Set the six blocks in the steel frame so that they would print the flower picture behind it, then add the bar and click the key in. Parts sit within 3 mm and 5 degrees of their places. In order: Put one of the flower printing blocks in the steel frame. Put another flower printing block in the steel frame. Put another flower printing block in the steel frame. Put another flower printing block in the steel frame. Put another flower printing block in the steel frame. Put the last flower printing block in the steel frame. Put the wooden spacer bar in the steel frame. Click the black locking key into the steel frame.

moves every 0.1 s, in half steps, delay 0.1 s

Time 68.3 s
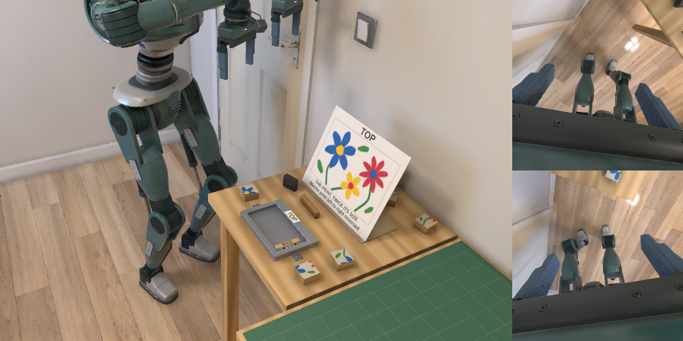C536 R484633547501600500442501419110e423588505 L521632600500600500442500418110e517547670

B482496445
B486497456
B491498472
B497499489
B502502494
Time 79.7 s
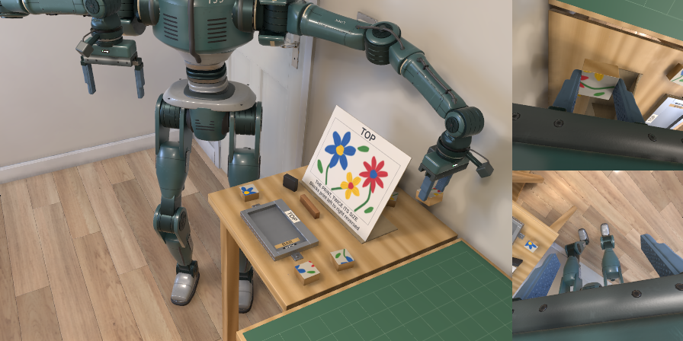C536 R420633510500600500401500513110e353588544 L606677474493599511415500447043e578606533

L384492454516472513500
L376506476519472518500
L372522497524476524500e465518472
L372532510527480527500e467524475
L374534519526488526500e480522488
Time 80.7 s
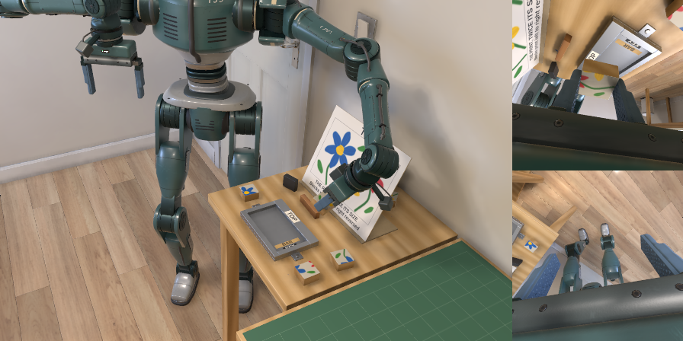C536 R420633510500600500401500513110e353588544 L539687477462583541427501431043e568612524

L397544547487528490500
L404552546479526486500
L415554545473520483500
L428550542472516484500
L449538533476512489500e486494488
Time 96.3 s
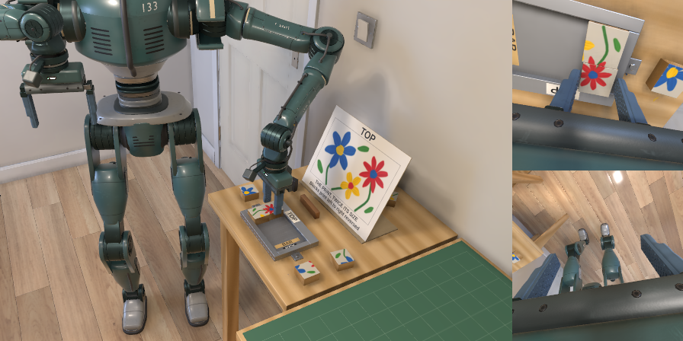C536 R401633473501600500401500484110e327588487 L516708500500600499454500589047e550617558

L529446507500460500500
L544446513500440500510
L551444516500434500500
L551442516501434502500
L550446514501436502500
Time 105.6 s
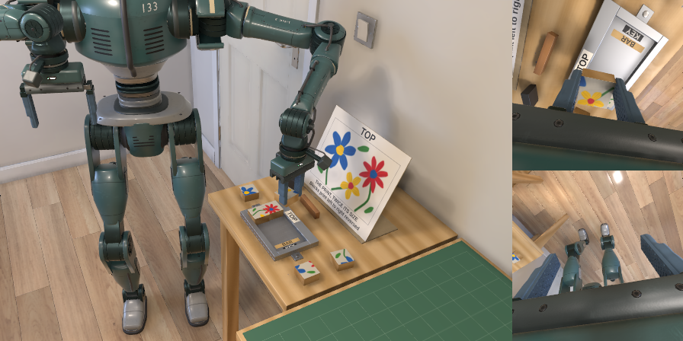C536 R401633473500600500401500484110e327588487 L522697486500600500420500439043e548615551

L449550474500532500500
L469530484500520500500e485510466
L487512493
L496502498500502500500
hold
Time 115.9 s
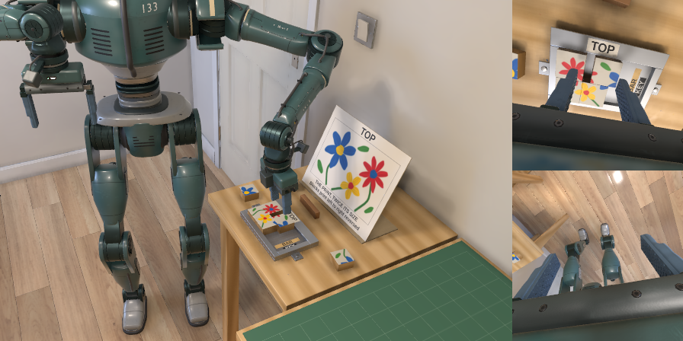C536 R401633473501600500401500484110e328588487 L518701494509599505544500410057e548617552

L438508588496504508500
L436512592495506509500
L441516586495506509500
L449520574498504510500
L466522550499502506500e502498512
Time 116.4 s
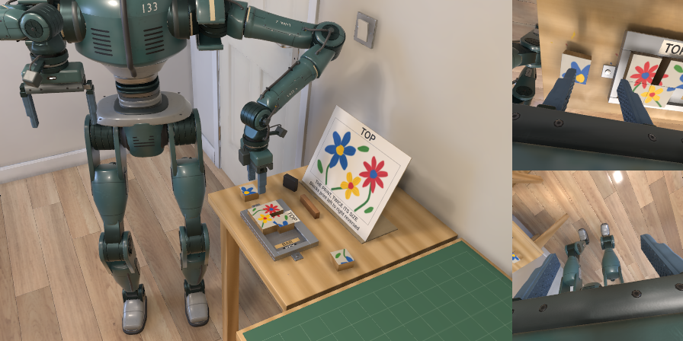C536 R401633473501600500401501484110e328588487 L502704518501600500540500408057e551617565

L481520528500502503500
L492512509
hold
hold
hold
L499516498
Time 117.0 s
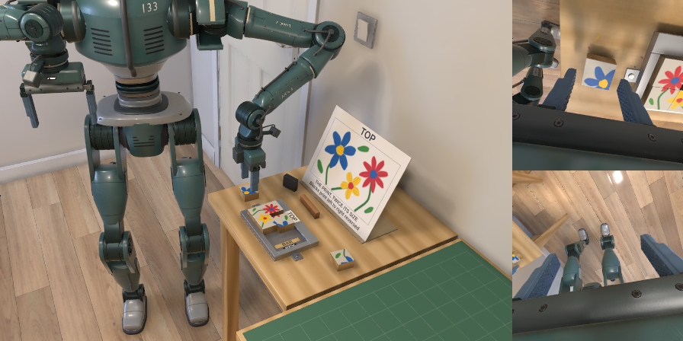C536 R401633473501600500401500484110e327588487 L500707521500600500539500408057e551617565

L499530498
L500532500
L500528500
L500520500
L500510500
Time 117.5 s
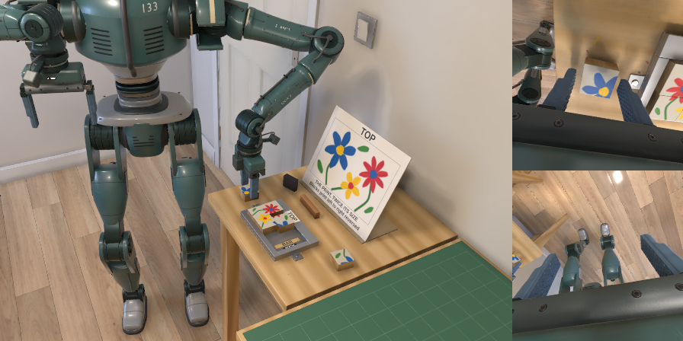C536 R401633473501600500401500484110e327588487 L500714521500600500539500408057e550620562

hold
L500500500
hold
hold
L500500500500500500473
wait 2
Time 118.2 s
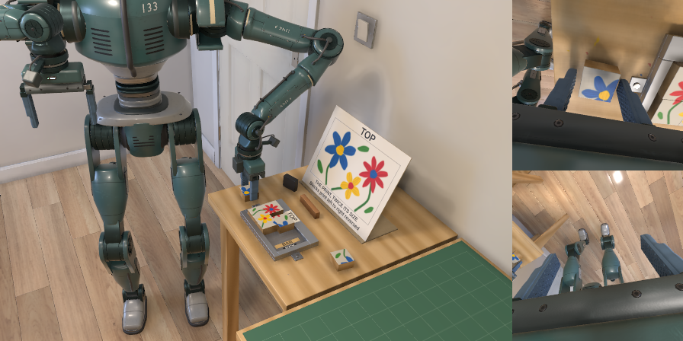C536 R401633473501600500401500484110e327588487 L500715521500600500539500408046e550621562

hold
hold
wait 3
L500486500
L501472494500504500500
L506458472500522500500
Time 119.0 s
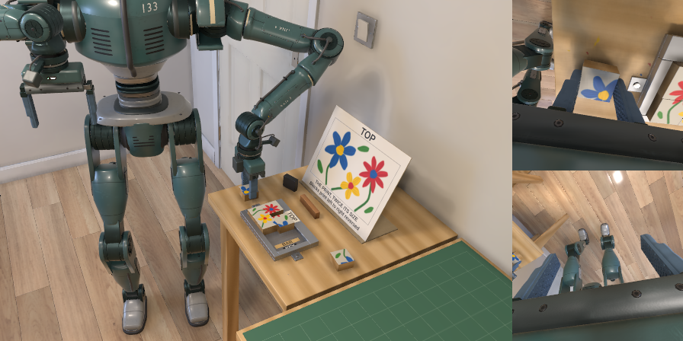C536 R401633473501600500401500484110e327588487 L500713521500600500539500408043e550619563

L514450448500544500500
L537450434502564499500
L556456432502576499500
L566468435500580500500
L570482437500582500500
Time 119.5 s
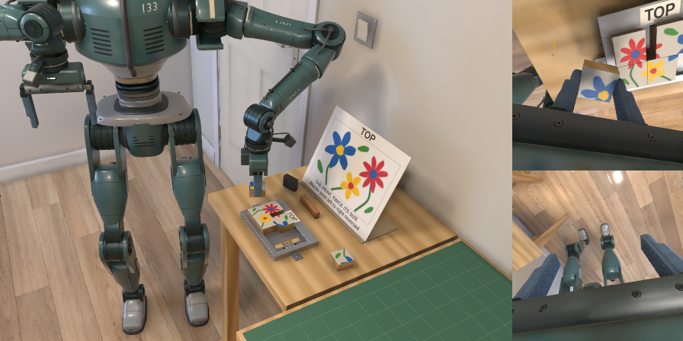C536 R401633473501600500401500484110e327588487 L509700506500600500487500401043e551615561

L565498430500582500500e495494468
L556512422500582500500
L549520417499578498500
L540526419499570498500
L528524436500552500500
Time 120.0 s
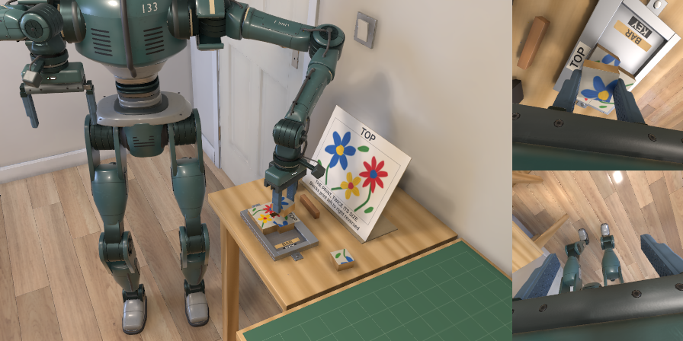C536 R401633473501600500401500484110e327588487 L525702485500600500423500437043e547617548

L516518459502532499500
L508510481499514498500
hold
hold
hold
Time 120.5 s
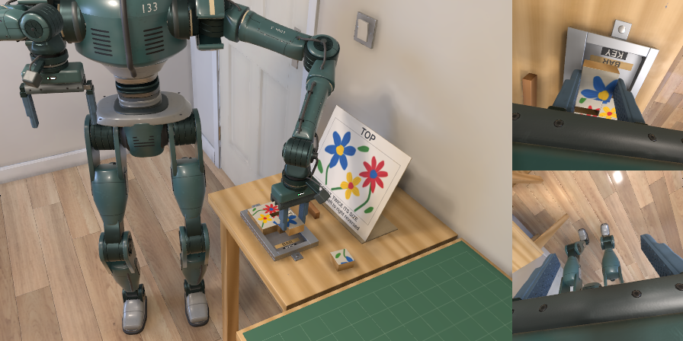C536 R401633473501600500401500484110e328588487 L528706477500600500411500454043e545618543

L499516498
L497532497
L500534497500502500500
L501526502
L498516510
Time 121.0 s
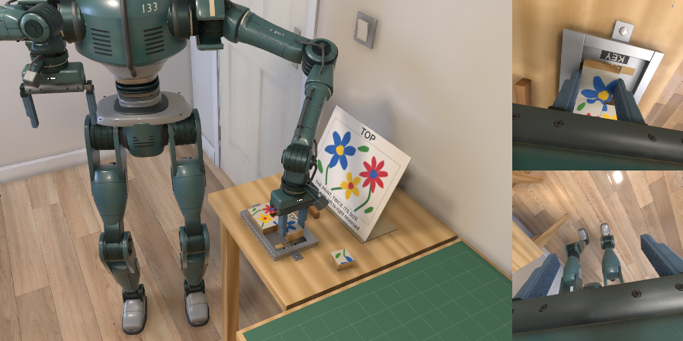C536 R401633473501600500401500484110e328588487 L528712476500600500411500454043e543621541

L495508519
L495504519
L495502517
Le503492503
L501500504
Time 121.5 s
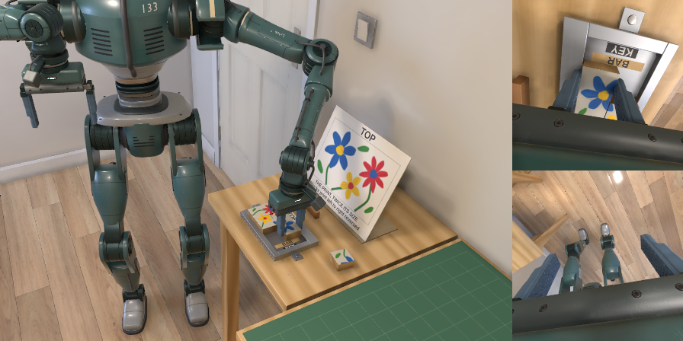C536 R401633473501600500401500484110e328588487 L527713480500600499411500454043e545621544

L501500502
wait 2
L500500500
L500502500500500500510
L500502500500500500507
hold
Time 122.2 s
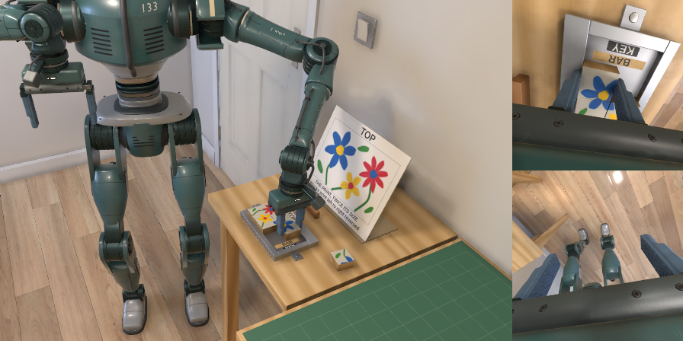C536 R401633473501600500401501484110e327588487 L526713480500600499411499454048e544621544

hold
L500500500
L500490500
L500476500
L500460500499500498500
L502452499
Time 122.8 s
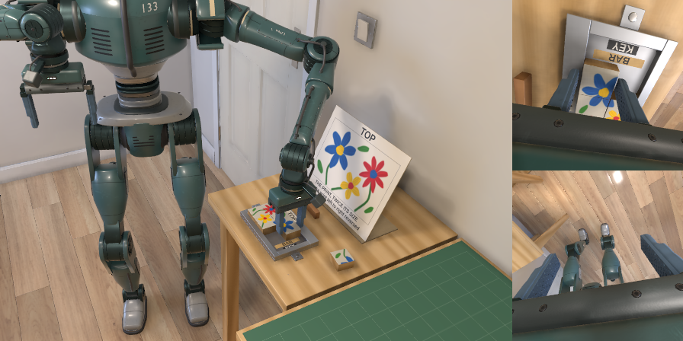C536 R401633473501600500401500484110e327588487 L527710481500600499411500454050e546619545

L512456490
L525468480499504498507
L548484461496506498500
L569498445493508498500
L581506435492510496500
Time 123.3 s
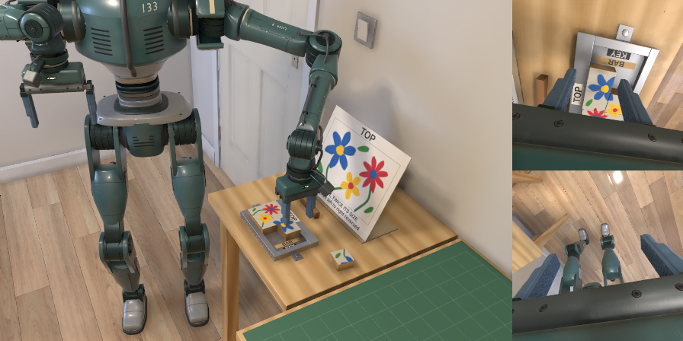C536 R401633473501600500401501484110e327588487 L535701474501600497410500457057e545617543

L587508433491510495500
L581512438491510495500e472514456
L568514448492508496500e468516451
L547516462493506498500
L525518480
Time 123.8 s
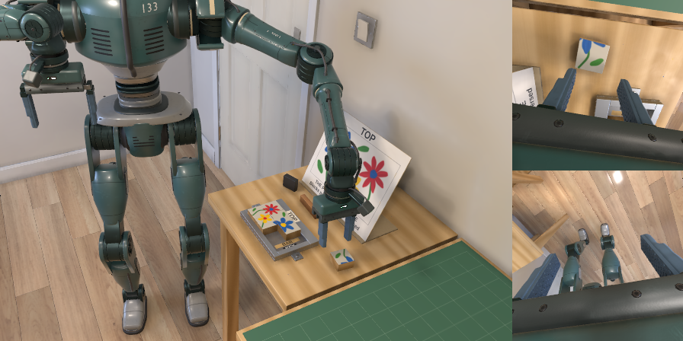C536 R401633473501600500401500484110e327588487 L555704458504599489406499465057e537622531

L509512492
L502504496499500498500
hold
L500500500
L501502502
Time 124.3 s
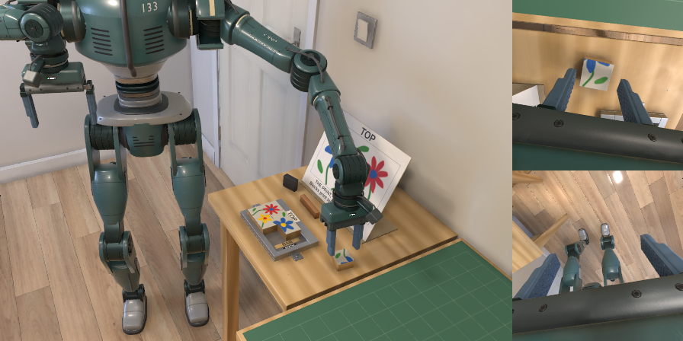C536 R401633473501600500401500484110e327588487 L557707456504599488406500466057e536623530

L501516502
L500530500
L500534500
L502530499
L500520500
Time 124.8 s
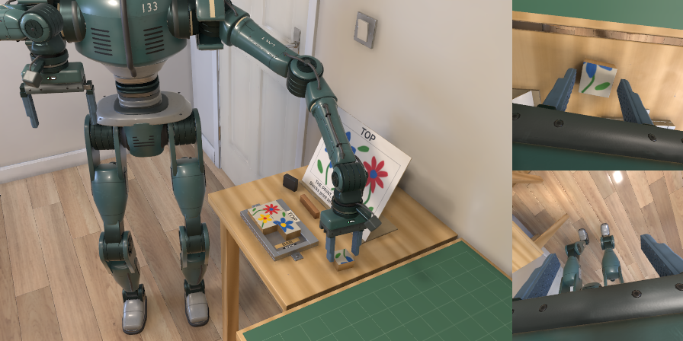C536 R401633473501600500401500484110e327588487 L558713456504599488406500466057e533628527

L499510498
hold
hold
hold
L500500500500500500473
hold
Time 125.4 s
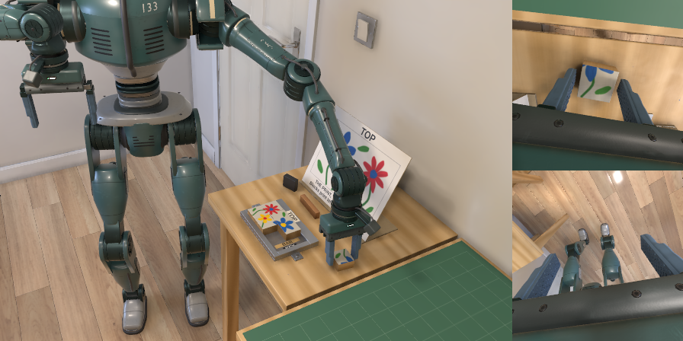C536 R401633473501600500401500484110e327588487 L557715456504599488406500466051e532629527

hold
hold
hold
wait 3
L500486500
L500470500500496500500
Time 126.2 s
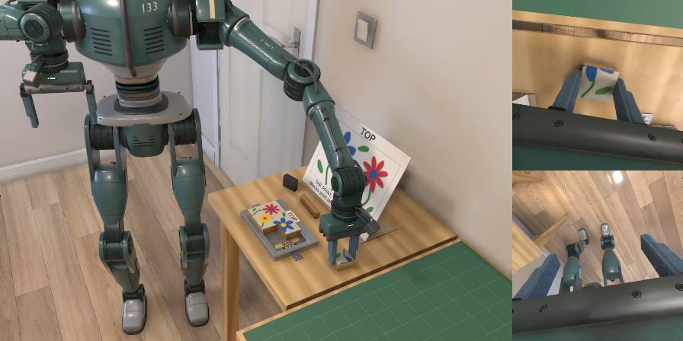C536 R401633473501600500401500484110e327588487 L557715456504599488406500466043e532628527

L496450498500478500500
L488438492500458500500
L469448484500446500500
L451470478500438500500e493476482
L435496480500430500500e484488474
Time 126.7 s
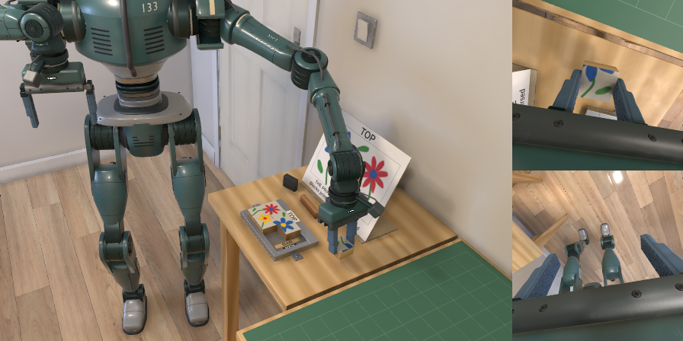C536 R401633473501600500401500484110e327588487 L552702453508599490423500437043e535620528

L426512490500424500500e483500475
L423516506500422500500e489502486
L425512522500420500500e497498497
L425508537498420501500e507496505
L428504548498420501500
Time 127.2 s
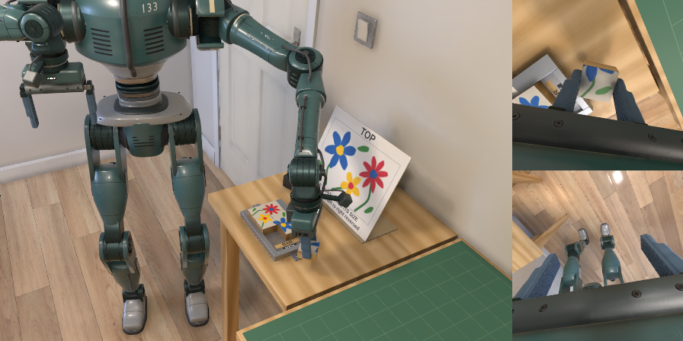C536 R401633473501600500401500484110e328588487 L532704455513599498484500401043e534619525

L437500558500424500500
L446500564500432500500
L463504553498450501500
L482506538501468502500
L493504521501484502500
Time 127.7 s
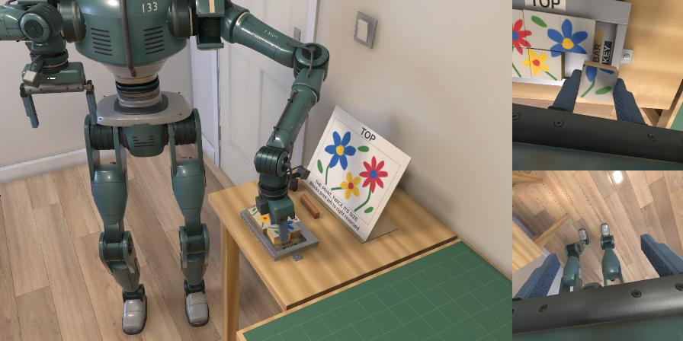C536 R401633473501600500401501484110e328588487 L518705470512599505542499409043e538619531

hold
hold
hold
L501514502
L504526505
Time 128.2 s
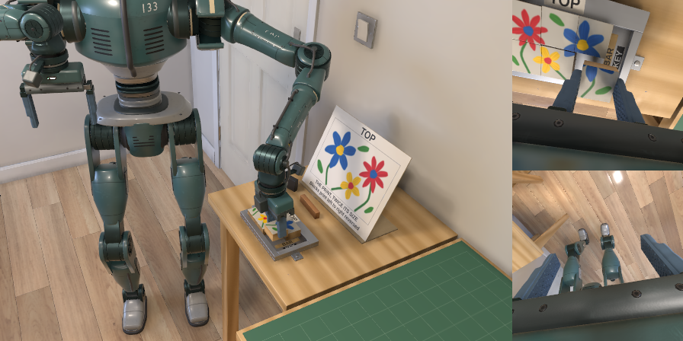C536 R401633473501600500401500484110e327588487 L518706472511599506546500411043e538620532

L507522505
L509512505
L505510503
L503516503e497502497
L501520502e495502494
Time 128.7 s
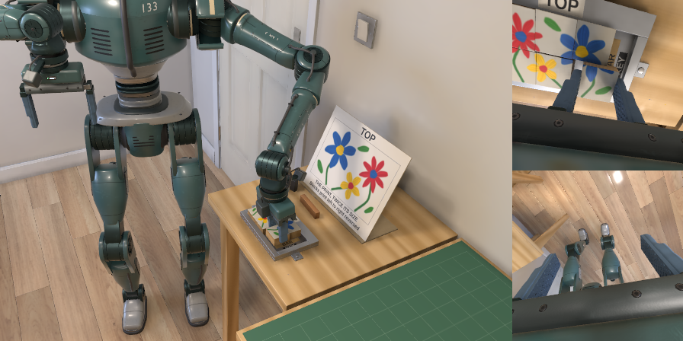C536 R401633473501600500401501484110e327588487 L519711473511599506546500411043e538622532

L500518503
L500512503
hold
hold
L501502502500500500510
L501502502500500500504
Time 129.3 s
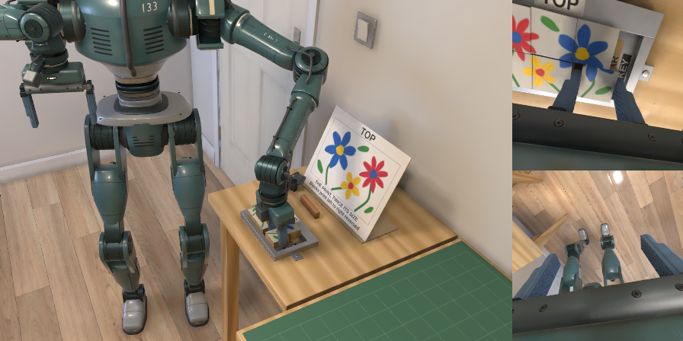C536 R401633473501600500401501484110e327588487 L519713473511599506546500411043e537622531

L500494500
L499482498
L499468498
L499454498
L505452506
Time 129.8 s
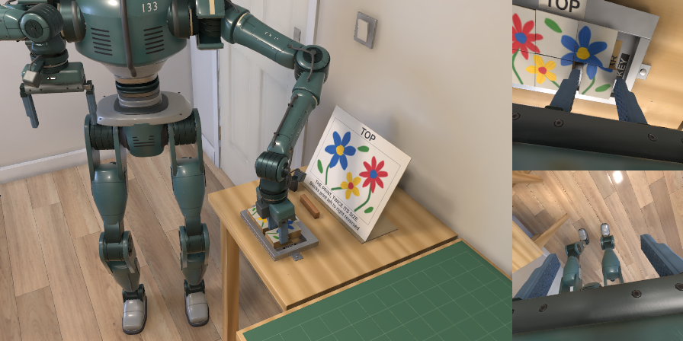C536 R401633473501600500401500484110e327588487 L519708473511599506546500411047e539620533

L515462522498500501500
L529478543498502504540
L546494571498504507540
L558504589496504508540
L565506597495504509540
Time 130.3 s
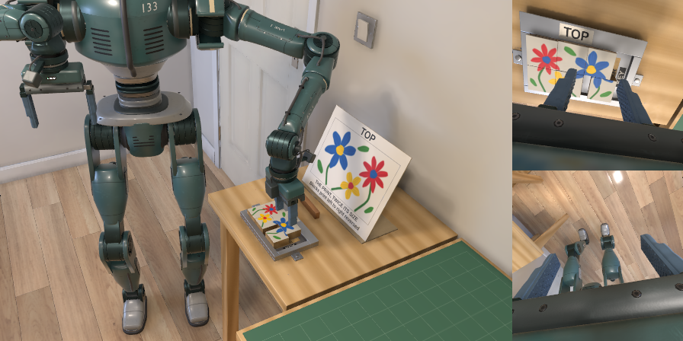C536 R401633473501600500401501484110e327588487 L527701485508600504544500410064e548615551

L564510592496504511500
L558518585498504510500
L545520566
L528520542500502503500
L512516518
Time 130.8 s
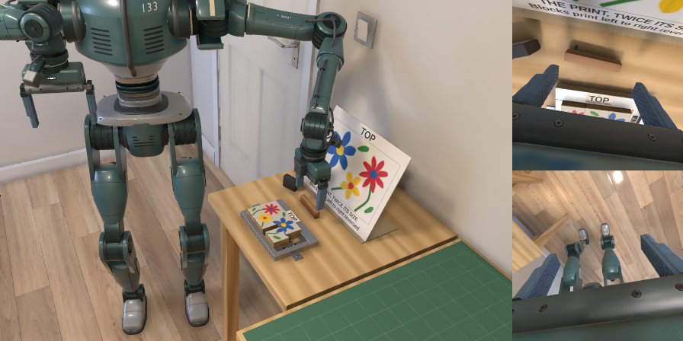C536 R401633473501600500401501484110e327588487 L542705507501600500541500409100e552611571

L505508506
hold
hold
hold
L502516499
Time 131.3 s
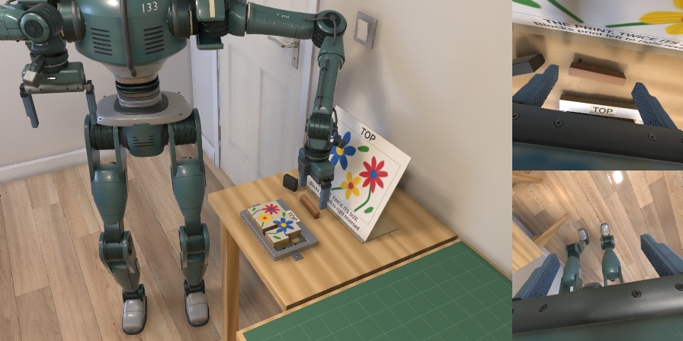C536 R401633473501600500401500484110e327588487 L544707508500600500541500409100e552612571

L502532499
L502534499
L500528500
L500520500
L500510500
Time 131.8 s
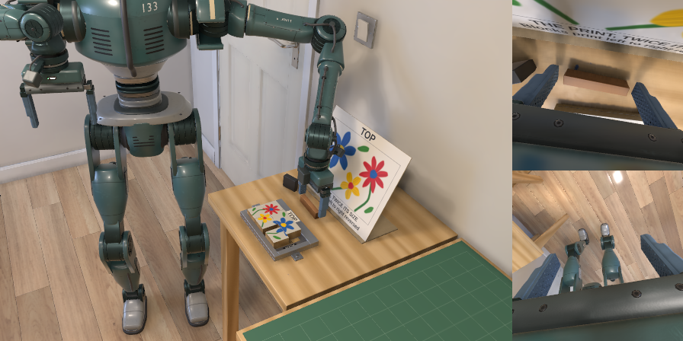C536 R401633473501600500401500484110e327588487 L544714508500600500541500409100e552614568

L500504500
hold
hold
L500500500500500500473
hold
hold
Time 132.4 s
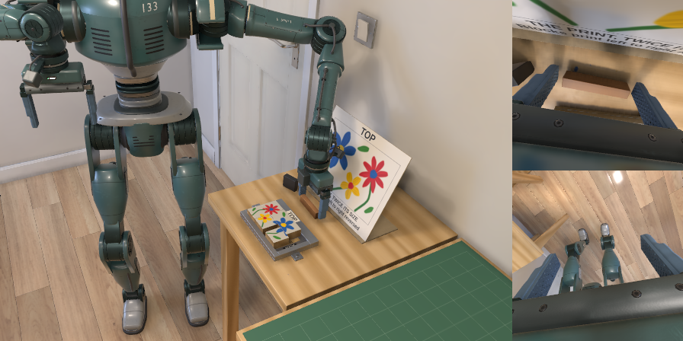C536 R401633473501600500401500484110e327588487 L544715508500600500541500409093e552615568

hold
hold
hold
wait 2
L500486500
L500472497500504500500
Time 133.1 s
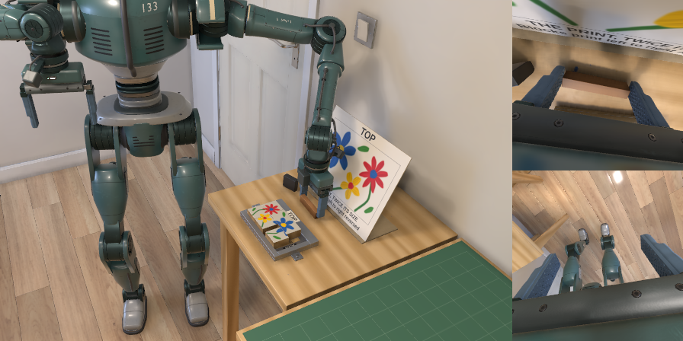C536 R401633473501600500401500484110e327588487 L544714508500600500541500409086e552614568

L493460482500524500500e502484496
L484454461500546500500
L478460441500564500500
L474474429500576500500
L473484424500580500500
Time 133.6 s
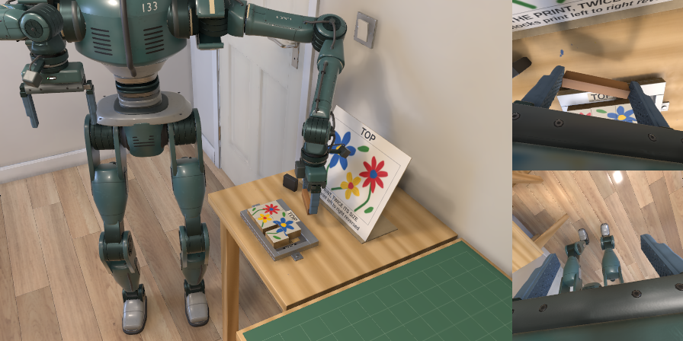C536 R401633473501600500401500484110e327588487 L539704496500600500495500400086e551613561

L471492426500580500500
L471498426500580500500
L471500426500580500500e477510429
L470502424500576500500e471508426
L472504427499570498500e469512433
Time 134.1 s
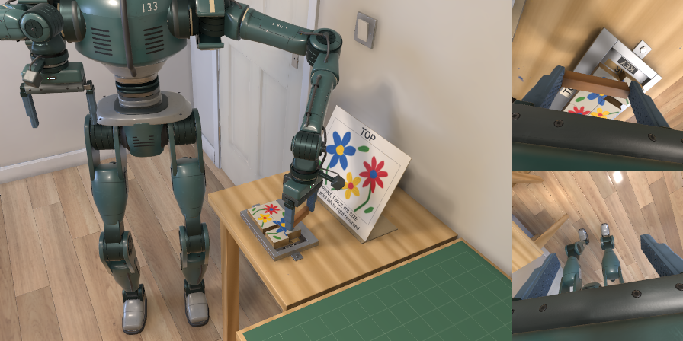C536 R401633473500600500401500484110e327588487 L531703475500600500428500431086e545616542

L480510447499552498500e474512452
L488514469500532500500
L494510487500514500500
L499504496
hold
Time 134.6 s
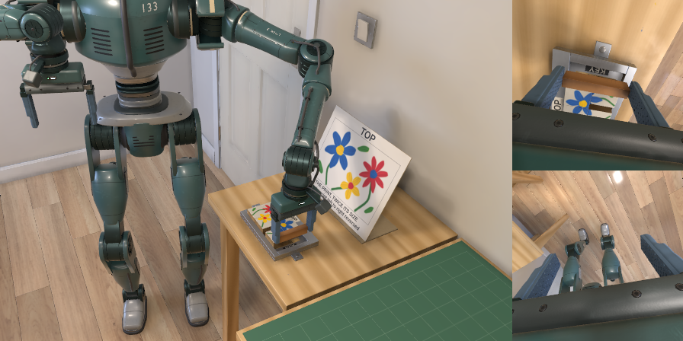C536 R401633473501600500401500484110e328588487 L527705467500600500412500453086e540618534

L500500500500500500500
L500502500
L502510499500504500500
L503520497500506500500
L502518499
L500512500
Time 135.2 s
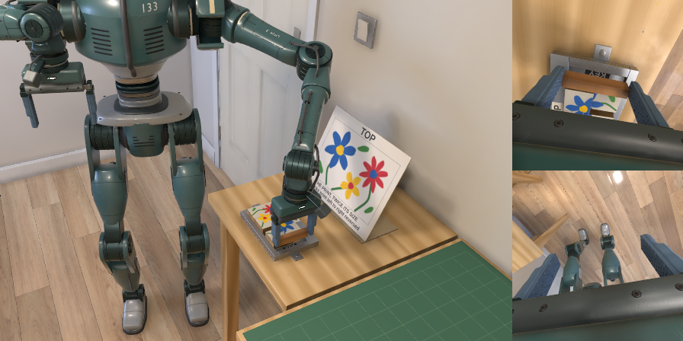C536 R401633473501600500401500484110e327588487 L528709467500600500410500456086e539620533

L498506507502500499500
L496502511502500496500
L498498507502500493500
L500500500503500495500
L499504496503500495500
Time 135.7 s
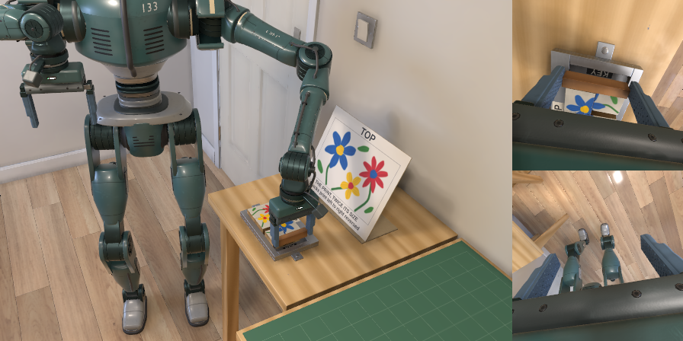C536 R401633473501600500401500484110e327588487 L527709468504600502410504456086e539620533

L499508496503500495500
L496506495
L493504495
L496508498497500505500
L498514501493500511500
